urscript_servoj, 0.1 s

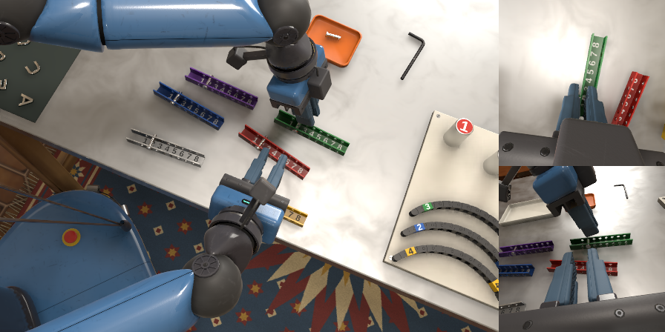R joints 0 -10 93 61 -43 107, 506 -85 87, 69 59 -41, 65 -76 1, 17. L joints -20 31 52 11 -69 -36, 607 -22 44, 18 -25 -95, -81 -59 0, 10. Torso joints 767. Camera 346 -296 792, 17 29 -94, 90 -44 3
servoj([0.0060, -0.1778, 1.6244, 1.0679, -0.7506, 1.8618]) # right
rq_move(209) # right
servoj([-0.3488, 0.5487, 0.9047, 0.1908, -1.2082, -0.6354]) # left
rq_move(228) # left
set_torso([0.767])

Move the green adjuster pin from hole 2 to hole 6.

servoj([0.0062, -0.1770, 1.6235, 1.0673, -0.7509, 1.8624]) # right
servoj([-0.3565, 0.5836, 0.8230, 0.1928, -1.1614, -0.6370]) # left
